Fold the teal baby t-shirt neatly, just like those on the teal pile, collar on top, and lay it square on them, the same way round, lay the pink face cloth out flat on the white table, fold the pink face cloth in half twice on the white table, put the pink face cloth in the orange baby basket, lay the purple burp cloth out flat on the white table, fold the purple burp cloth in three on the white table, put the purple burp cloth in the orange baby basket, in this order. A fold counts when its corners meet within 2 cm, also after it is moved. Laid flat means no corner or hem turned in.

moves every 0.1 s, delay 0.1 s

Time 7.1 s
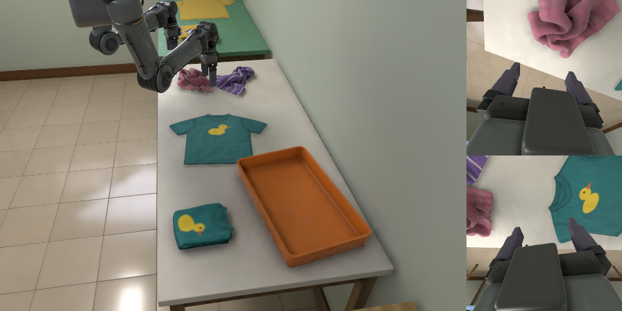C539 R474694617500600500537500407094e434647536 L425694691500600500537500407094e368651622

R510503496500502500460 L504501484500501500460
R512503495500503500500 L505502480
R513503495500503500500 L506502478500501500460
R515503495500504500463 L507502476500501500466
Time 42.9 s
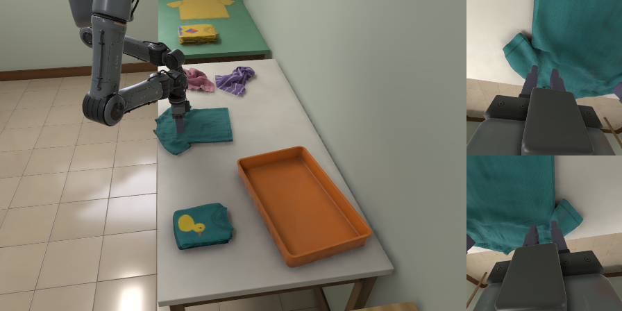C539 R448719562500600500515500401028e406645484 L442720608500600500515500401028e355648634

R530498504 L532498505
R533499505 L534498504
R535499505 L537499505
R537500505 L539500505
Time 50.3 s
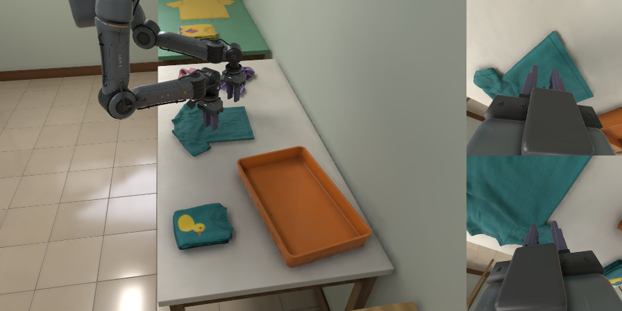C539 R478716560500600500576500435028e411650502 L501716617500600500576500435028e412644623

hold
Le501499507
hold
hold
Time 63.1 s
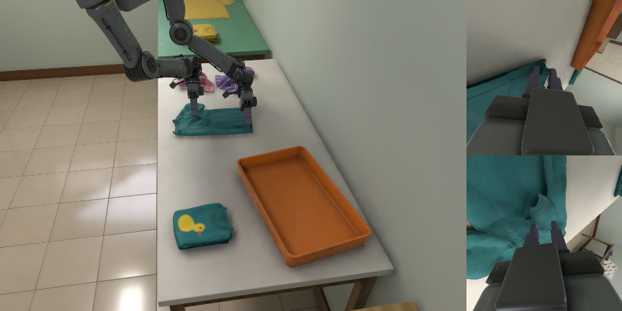C539 R459724593507578438509438422028e420646552 L517728581510561422507421439020e445650645

L499500502
L499500502
L500500502
R500500500502500500500 L500499503
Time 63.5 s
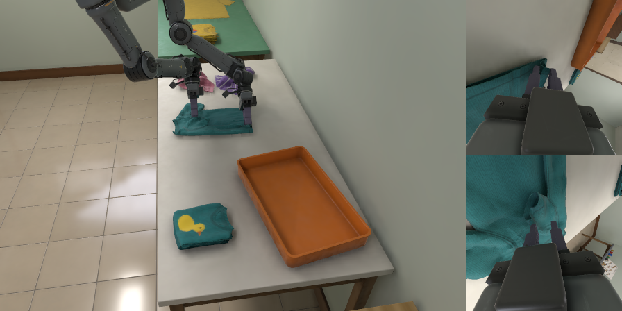C539 R459724593507578438509438422028e420646552 L517728582510561422507421439020e444650645

R500499501505500500500 L499499506
R500497501506499501500 L498499508
R500495501506499501500 L498498510
R500494502506500501500 L498496512
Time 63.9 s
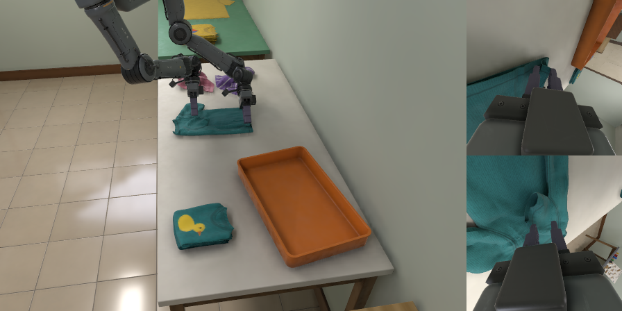C539 R459723594507583444511444418028e418646548 L517727585510562422507421439020e444650646

R499494501506500501500 L498496513
R499493502506500500500 L498495512
R500492501506500500500 L498495510501500500500
R501492501507500501500 L499496510507500501500
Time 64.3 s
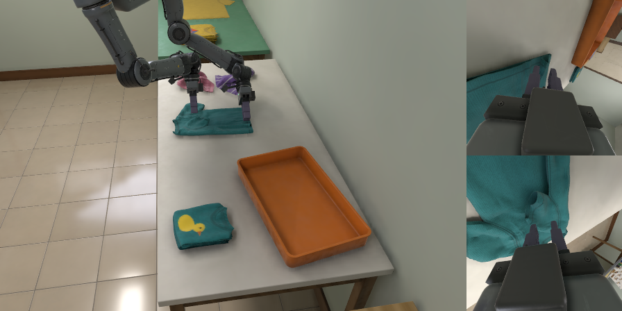C539 R458720594506588452511452413028e415647544 L516725590510562422507421439020e442651649

R501493500509500502500 L499496510513500502500
R501492499510500501500 L498493509516500502500
R501490497510500501500 L497491509517500502500
R502489496510500501500 L497490509517500502500
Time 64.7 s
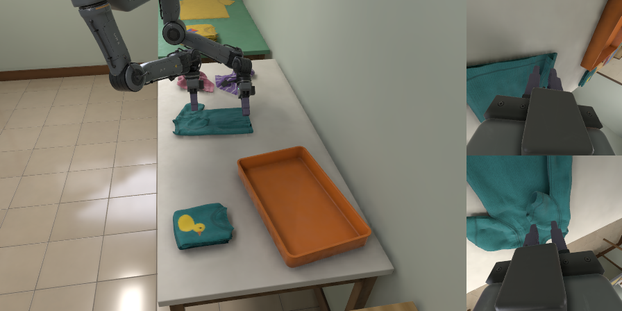C539 R459716594505593465511464407028e410649539 L515722594508576436509435424020e437651649

R503489496510500501500 L498488510517500502500
R503488494510500501500 L497486510517500502500
R503487493511500501500 L497485509516500502500
R503486493510500502500 L497483508516500502500
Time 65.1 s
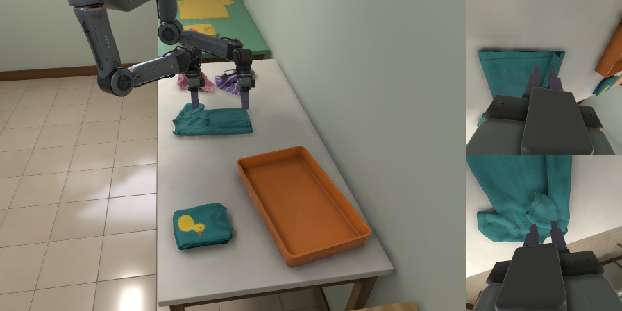C539 R460710592503598483512483402028e398651534 L513716599505592460511460409020e432651648

R504487493509500501500 L497483508516500502500
R503492496506500500500 L499489505510500501500
hold
R500500500
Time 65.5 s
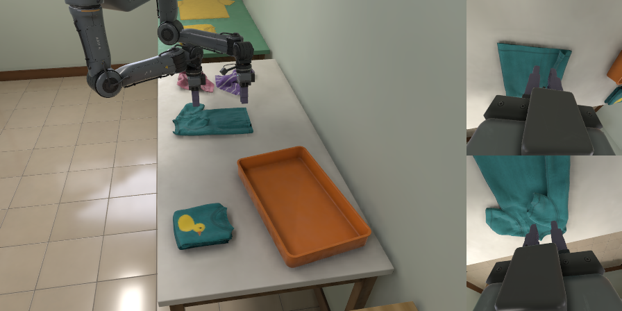C539 R461706589501600492512492401028e391651536 L513711601504597475512474404020e433651648

hold
R501500499 L499500500500501500513
R504500497500502500500 L498500500500502500500
R507501495500504500500 L497501500501504500500
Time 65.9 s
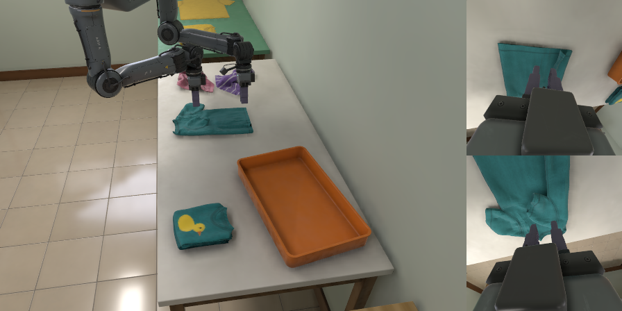C539 R462706589501600492512491401028e391651536 L512711602503597475511474404020e433651648

R510501494500505500500 L496501501501505500500
R512501492500506500500 L495500502501506500500
R515502491501508500500 L494501502502508499500
R517503489501509499500 L493501502503509499500
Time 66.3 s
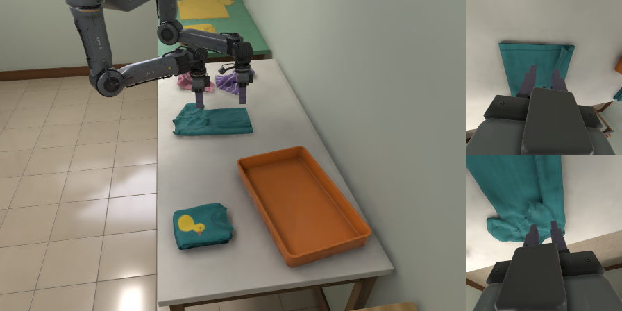C539 R466707586501600492503492400028e393651537 L510711602502597476503476403033e433651647

R520503487501510499500 L491501502503510499500
R523503484501512500500 L490501501503512499500
R526503482501514500500 L489502503503514499500
R530503481501515499500 L488502504504515499500
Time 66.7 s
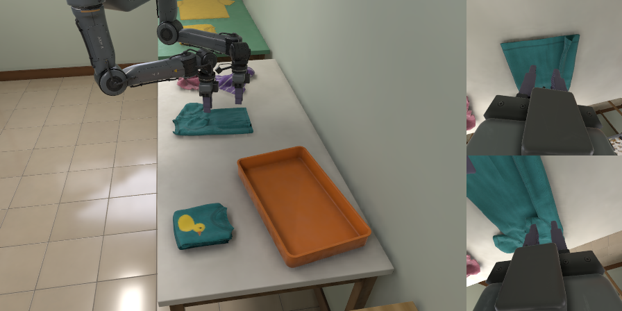C539 R476708580500600494486494401028e396651540 L506712603500598481486481403033e432651649

R532504479501516499500 L487502503504516498500
R532504478501517499500 L487502503504517498500
R533504479501517499500 L487502504504517499500
R532504479501517499500 L487501504504517499500
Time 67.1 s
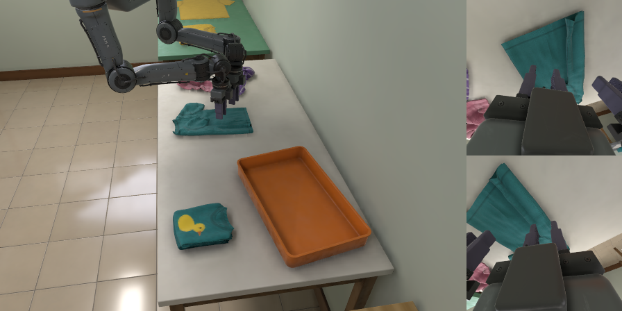C539 R490710571499600496461496408028e403650543 L501713605498599487461487409033e431651652

R531503479501516499500 L487501503504516498500
R530503480501515499500 L488502504504515498500
R528504482501514499500 L489502503504514499500
R525503483501513499500 L490501502503513499500
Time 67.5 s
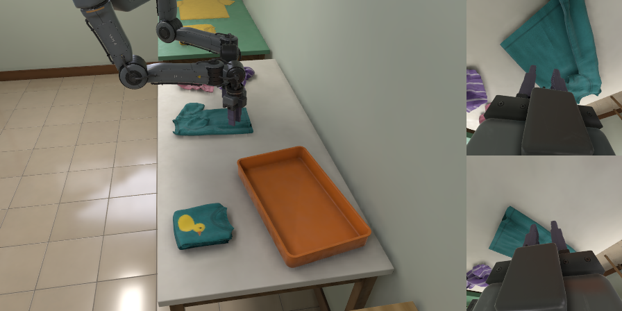C539 R503712562499600498440498420028e414648546 L495713606499600494440494420033e430651655

R521502486501511499500 L491501501503511499500
R518502488501509499500 L493501502503509500500
R515502490501508500500 L495501502502508500500e496500504
R513502491500507500500 L495501501501507499500
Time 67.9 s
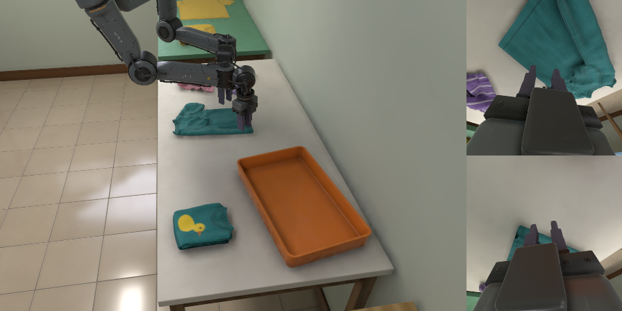C539 R513713555500600500428500431028e423645547 L492714607499600498428498431033e430651657

R511501494500505499500 L495501502501505499500
R509501495500504499500 L496500502501504500500
R505501496500503500500
R501500498
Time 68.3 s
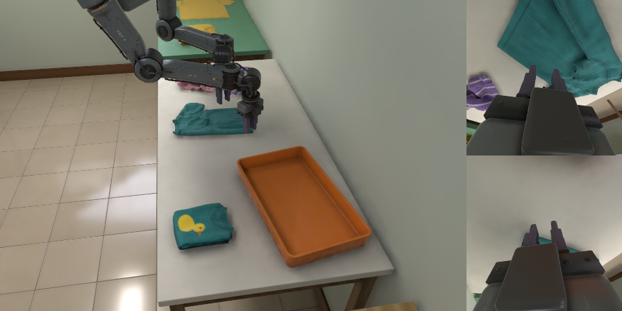C539 R517714553500600500423500437028e428642548 L490714608500600500423500437033e429651660

hold
hold
hold
Re499501496
hold
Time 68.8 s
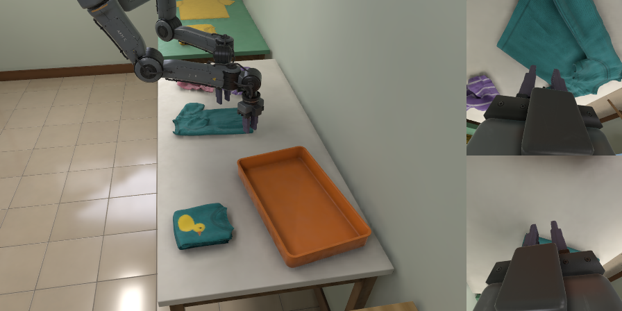C539 R517714552500600500423500437028e428642548 L490714608500600500423500437033e429651660

Re500500493
hold
Re501500492
hold
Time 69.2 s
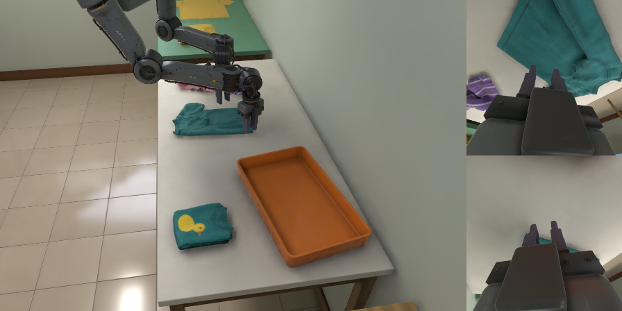C539 R517714552500600499423500437028e428642545 L490714608500600500423500437033e429651660

hold
hold
hold
hold
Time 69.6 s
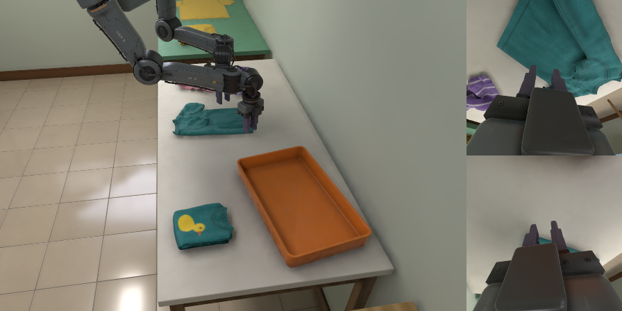C539 R517714552500600500423500437028e429642544 L490714608500600500423500437033e429651659

hold
B500498504
B500495513
B500491523
B500488532
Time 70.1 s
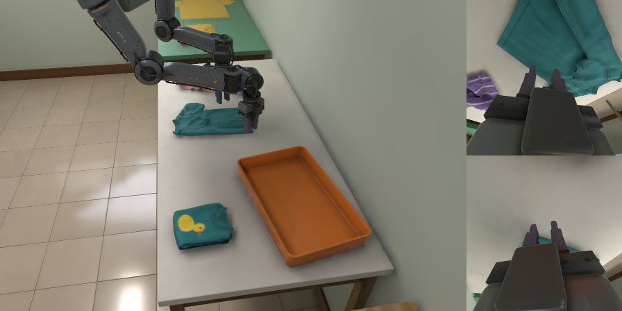C539 R518714554500600500424500435028e429642543 L489714609500600500424500435033e428651659

B499485540
B499482548
B500478555
B501476562
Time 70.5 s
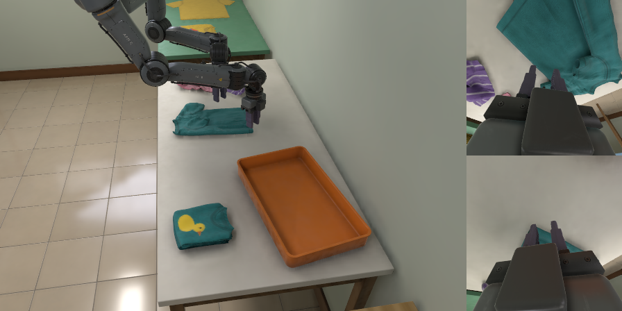C539 R521714563500600500434500425028e434642541 L485714613500600500434500425033e418651655

B501474568
B500472572
B500471575
B500470578
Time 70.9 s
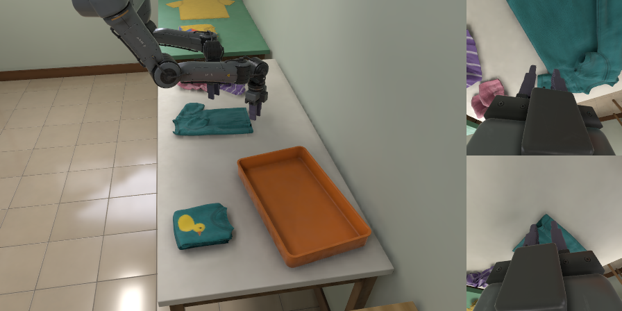C539 R523714578500600500451500413028e443642537 L478714619500600500451500413033e404651646

B501470579
B501470579
B501470578
B501471576
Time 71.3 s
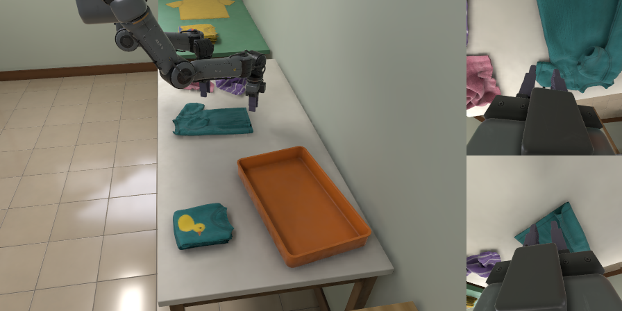C539 R522714595500600500474500404028e454642536 L468714624500600500474500404033e390651633

B500473572
B500475567
B500477561
B500479555
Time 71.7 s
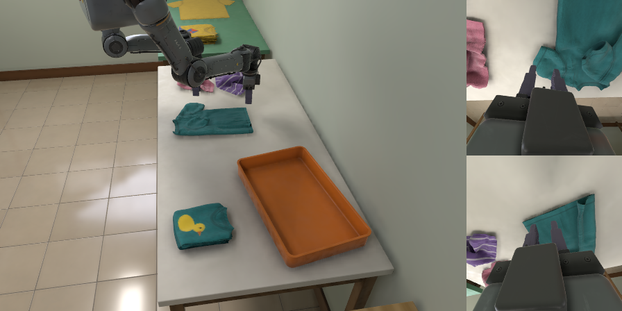C539 R517714609500600500495500400028e464642538 L458714626500600500495500400033e380651617

B500481548
B500485539
B500488530
B500492522
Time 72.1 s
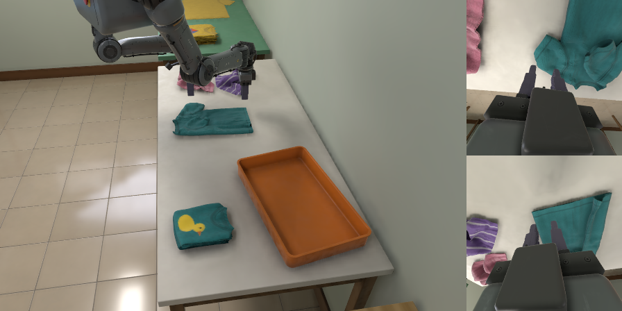C539 R513714618500600500509500400028e470642540 L452714626500600500509500400033e375651606

B500495513
L500500500
hold
hold
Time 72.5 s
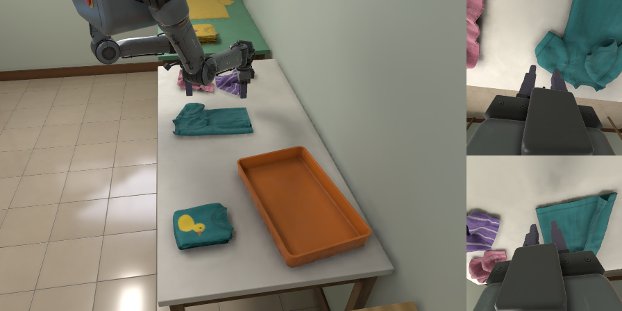C539 R512714620500600500512500401028e472642540 L451714626500600500512500401033e374651602

hold
hold
R500503500 L501503500
R500507500 L501507500
R500511500 L501511501
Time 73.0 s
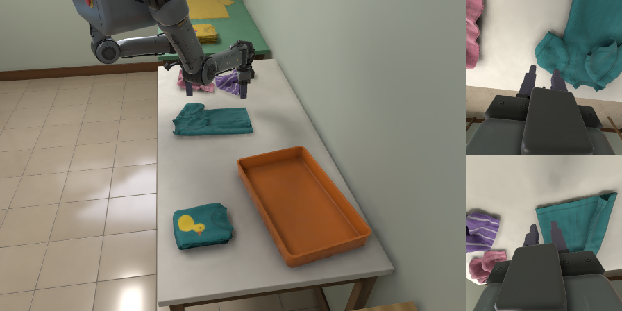C539 R512714620500600500512500401028e472642540 L451714626500600500512500401033e374651603

R500514501 L501514501
R501518501 L502517501
R501520501 L502520501
R501522500 L502522501
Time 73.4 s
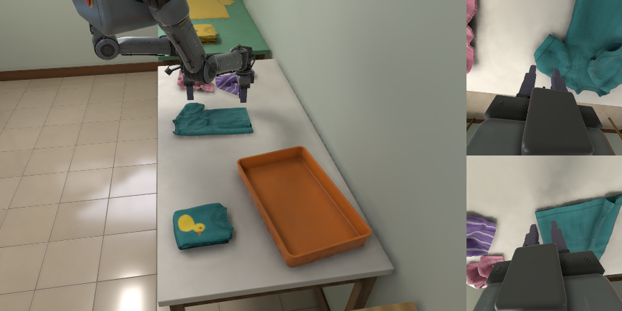C539 R512721620500600500512500401028e473641542 L451720626500600500512500401033e372651614

R500522500 L502522501
R500519500 L502519501
R500515500 L501515501
R500511501 L501511500500500500500
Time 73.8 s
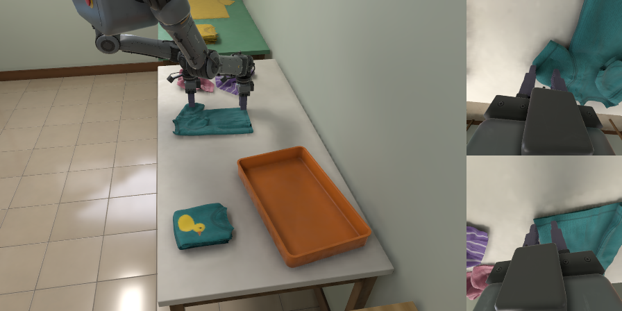C539 R512730620500600500512500401028e475639546 L452730627500600500512500401033e372649624

R500508500 L501508501
R501504500
L500501500
hold
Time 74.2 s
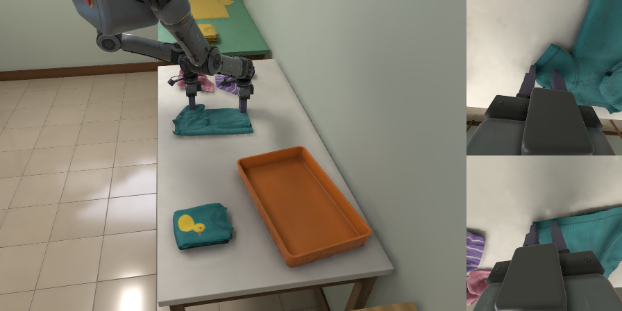C539 R512733620500600500512500401028e476637548 L453733627500600500512500401033e373649626

hold
R500501499500500500497 L500502500500500500497
R500501499500500500508
hold
R500501499500500500497 L499502499500500500497
L499502499
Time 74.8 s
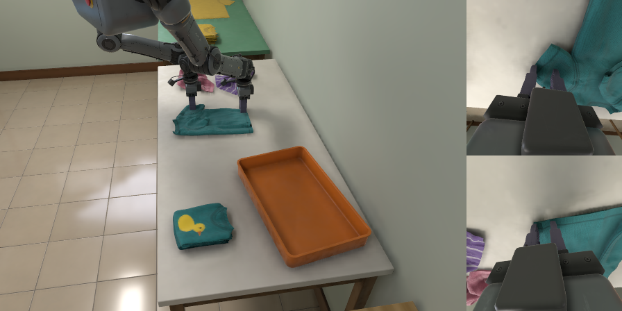C539 R512733620500600500512500401025e476637548 L453733627500600500512500401029e373649626

L499502499500500500497
R500502499500500500508
L499502500500500500497
R500501499500500500497
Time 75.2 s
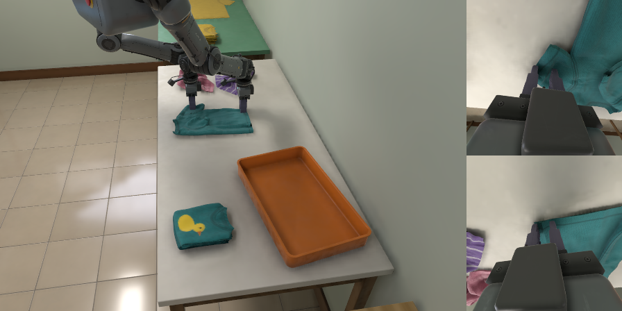C539 R512733620500600500512500401022e476637548 L453733627500600500512500401026e372649626

L499502500500500500497
R499502499
L499502499500500501497
R499501499500500500508
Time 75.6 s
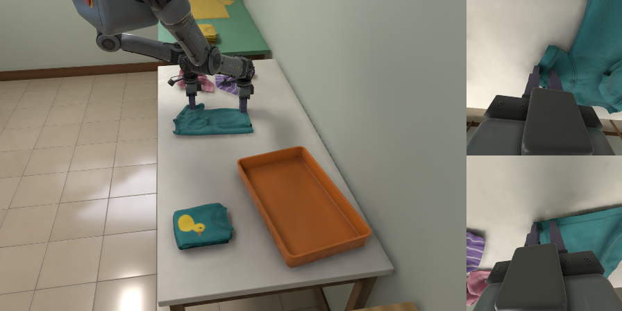C539 R512733620501600500512500401024e476637548 L453733627501600500512500401021e372649626

L499502499500500500497
hold
L499502500500500500497
R500502499500500501497
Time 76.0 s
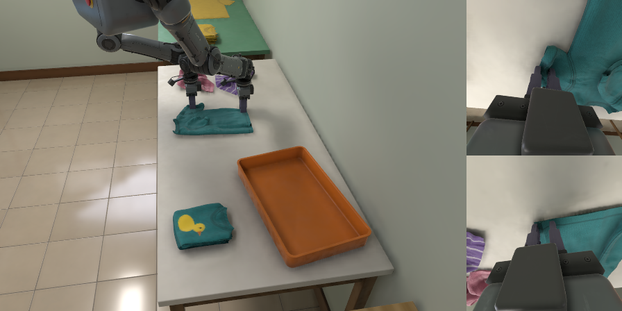C539 R512733620501600500512500401022e476637548 L453733627500600500512500401016e372649626

L498502500500500500497
hold
R499501499500500500496 L499502499500500501497
R499501499500500500508
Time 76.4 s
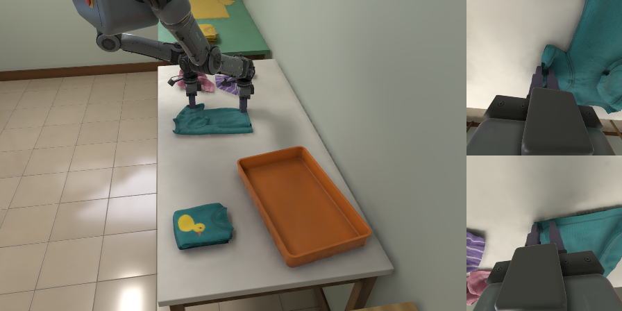C539 R512733620500600500512500401022e477637548 L453733627501600500512500401011e372649626

R499502499500500500497 L499502499500500500497
hold
hold
R499501499500500500508
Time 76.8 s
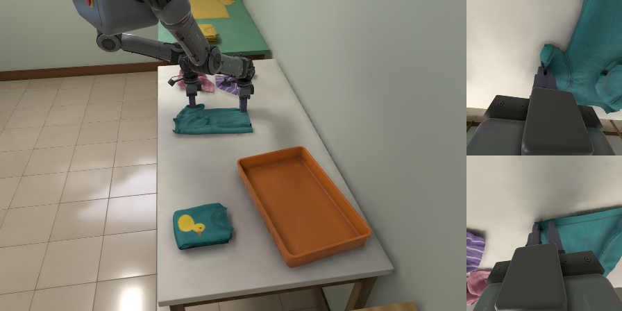C539 R512733620500600500512500401018e477637548 L453733627500600500512500401004e372649626

R499501499500500500497
L498502499500500501508
hold
R499502499500500501508
L498502499500500500500
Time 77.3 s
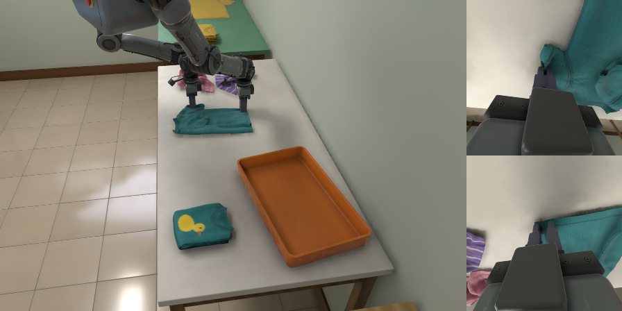C539 R512733621501600500512500401016e476637548 L453733627500600500512500401005e373649626

R499501499500500500497
hold
hold
hold
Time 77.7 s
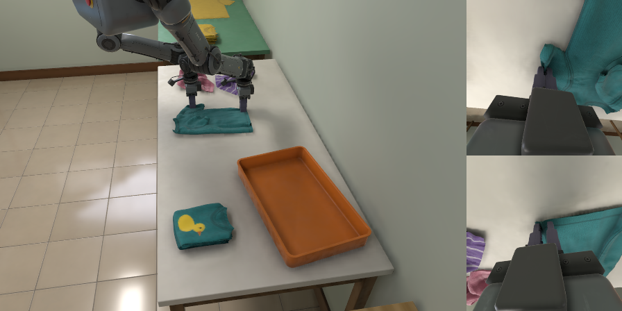C539 R512733621500600500512500401014e476637548 L453733627500600500512500401005e372649626

R499502499500500500497
hold
R499501498500500500497
hold
